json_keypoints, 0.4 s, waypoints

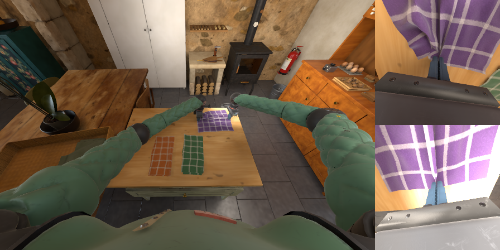R 890 -362 797, 1 0 -100, 99 17 0, 2. L 874 -96 794, 0 0 -100, -100 0 0, 2. Base. Head 0 50. Camera 143 -4 1608, 64 0 -77, 0 -100 0
{"right": {"points": [889.5, -361.7, 917.2, 879.2, -363.6, 797.1, 901.0, -359.9, 797.2]}, "left": {"points": [873.8, -96.4, 914.0, 863.1, -96.4, 793.9, 885.3, -96.4, 794.0]}, "base": [0.0, 0.0, 0.000], "head": [-0.002, 0.872]}

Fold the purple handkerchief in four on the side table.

{"right": {"points": [885.5, -361.3, 950.1, 875.3, -363.7, 830.1, 895.0, -360.3, 830.1]}, "left": {"points": [868.6, -96.0, 948.4, 859.1, -95.8, 828.4, 879.1, -95.7, 828.4]}, "base": [-0.6, 0.0, 0.000]}
